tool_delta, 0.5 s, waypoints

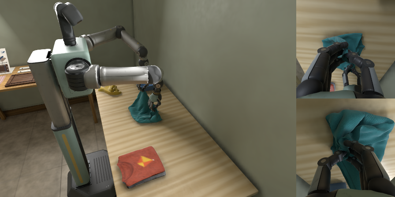R 47 821 1052, -10 99 6, -94 -8 -34, 0, tips 0 -5 143, 23 4 145, 0 13 147, -23 2 144. L -46 733 1193, -5 100 -2, 94 6 34, 0, tips 0 6 143, 23 -3 144, 0 -12 147, -23 -3 144. Base. Camera 897, 0 57 82, 100 0 0

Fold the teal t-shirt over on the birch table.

R500496496499500499499t500499500i500503501m500494498r500505501 L500500500500500500501t500493496i500500500m500510497r500500500 B500500500
